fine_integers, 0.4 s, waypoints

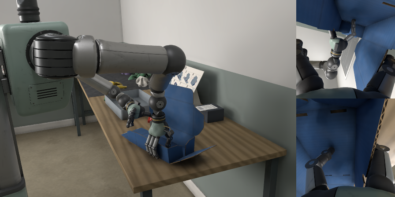R 508 -14 839, 3 0 -100, -99 -14 -3, 58, tips 0 -39 145, 23 37 147, 0 37 147, -23 37 147. L 524 123 935, 4 -98 -22, 98 8 -19, 126, tips 0 103 125, 23 -101 129, 0 -100 130, -23 -102 129. Base. Camera -84 -971 1425, 47 83 -29, 86 -50 -5
50822,-1359,83873,-23544,20496,-289,5827,0,-3879,14475,2303,3712,14660,0,3718,14659,-2303,3729,14655,52399,12259,93463,12158,15451,-11954,12610,0,10340,12451,2303,-10116,12934,0,-9952,13043,-2303,-10181,12915,0,0,0

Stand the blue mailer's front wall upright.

51022,-1400,82532,-23728,20579,-15,6409,0,-4869,14599,2303,3427,14645,0,3404,14644,-2303,3484,14644,52514,11661,93351,11988,15531,-11918,12610,0,10522,12160,2303,-10147,12908,0,-10125,12890,-2303,-10204,12895,-2,5,3
